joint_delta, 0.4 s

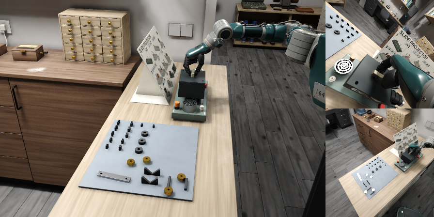R joints 102 132 -99 120 70 -57 20, 264 -558 168, 2 -2 -100, 88 -47 3, 8, tips 15 36 124, 23 59 126, 7 59 125, -10 43 56, -22 42 51. Torso joints 768. Base. Camera 865 575 695, -33 -81 -49, -93 36 2

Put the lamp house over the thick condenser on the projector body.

R499501481498488518504492t502527488i498486494m499486494r500499500l500500500 B500500500
